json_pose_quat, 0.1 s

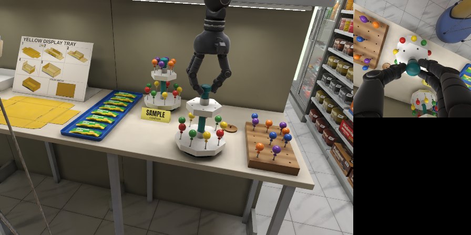R 305 -680 205, 0 0 -100, 4 100 0, 25, tips 0 -24 176, 15 23 178, -15 24 178. Base. Camera -384 -432 464, 87 -19 -46, -19 -98 5
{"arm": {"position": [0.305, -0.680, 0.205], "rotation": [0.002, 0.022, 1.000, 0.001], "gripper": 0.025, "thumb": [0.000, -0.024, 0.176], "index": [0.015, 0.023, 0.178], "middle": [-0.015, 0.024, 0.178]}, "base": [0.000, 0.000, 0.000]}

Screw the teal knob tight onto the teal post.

{"arm": {"position": [0.304, -0.680, 0.205], "rotation": [0.002, 0.229, 0.973, 0.001], "gripper": 0.011, "thumb": [0.000, -0.013, 0.172], "index": [0.015, 0.014, 0.175], "middle": [-0.015, 0.015, 0.175]}}
